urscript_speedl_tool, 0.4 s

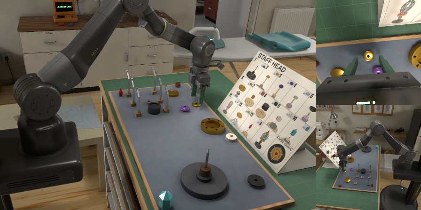R 196 624 1163, 0 100 0, 30 0 -95, 60. Base. Camera 1539, 2 50 87, 100 -4 0

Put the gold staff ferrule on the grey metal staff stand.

speedl(in_tool([0.002, 0.001, 0.056, 0.00, 0.00, 0.00]), a=5)
rq_move(115)
set_base([0.000, 0.000, 0.000])
